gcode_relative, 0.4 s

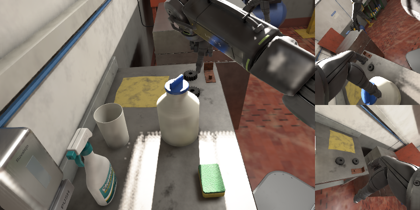R 405 69 333, 0 0 -100, 100 0 0, 81, tips 13 -10 103, 18 89 104, 3 90 105, -11 90 102, -24 88 86. L 385 370 325, 0 0 -100, -39 92 0, 81, tips 12 11 103, 20 -88 105, 6 -90 105, -8 -34 55, -18 -33 50. Camera 55 791 622, 62 -45 -65, -65 -75 -11

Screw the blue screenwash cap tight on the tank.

M2
